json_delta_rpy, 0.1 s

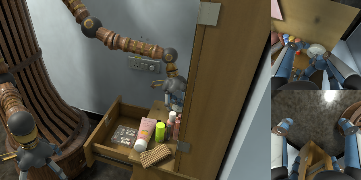R 455 -491 119, 0 0 -100, 0 100 0, 195, tips 0 -110 179, 109 0 179, 0 109 179, -109 0 179. L 900 51 162, 30 -17 -94, -81 48 -34, 0, tips 0 -18 151, 43 0 181, 0 23 113, -42 0 181. Camera 986 -852 911, -28 76 -59, 94 34 0

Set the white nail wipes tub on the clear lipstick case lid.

{}
